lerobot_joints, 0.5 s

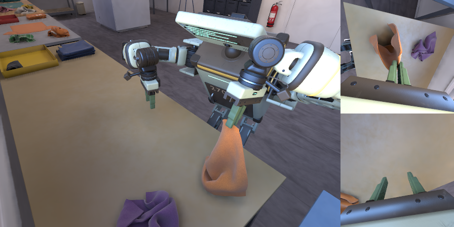R joints 134 45 -79 112 103 -104 -84, 469 -200 134, 1 0 -100, -45 -89 -1, 54. L joints 156 43 -87 103 -74 97 137, 511 191 259, 27 -8 -96, 93 -26 28, 6. Torso joints 279. Base. Camera 952 337 626, -60 -52 -61, -66 75 0
{"right_j1.pos": 134.3, "right_j2.pos": 45.2, "right_j3.pos": -78.5, "right_j4.pos": 112.5, "right_j5.pos": 102.6, "right_j6.pos": -103.7, "right_j7.pos": -83.6, "right_grip.pos": 49, "left_j1.pos": 155.9, "left_j2.pos": 43.1, "left_j3.pos": -86.7, "left_j4.pos": 103.0, "left_j5.pos": -73.6, "left_j6.pos": 96.8, "left_j7.pos": 137.0, "left_grip.pos": 5, "t1.pos": 278.8, "forward.pos": 0.0, "left.pos": 0.0, "turn_left.pos": 0.0}

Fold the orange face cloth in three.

{"right_j1.pos": 134.4, "right_j2.pos": 45.2, "right_j3.pos": -78.5, "right_j4.pos": 112.4, "right_j5.pos": 102.8, "right_j6.pos": -103.8, "right_j7.pos": -83.5, "right_grip.pos": 49, "left_j1.pos": 162.7, "left_j2.pos": 33.3, "left_j3.pos": -86.4, "left_j4.pos": 88.9, "left_j5.pos": -73.4, "left_j6.pos": 100.5, "left_j7.pos": 139.4, "left_grip.pos": 4, "t1.pos": 277.8, "forward.pos": 0.0, "left.pos": -0.1, "turn_left.pos": 0.0}
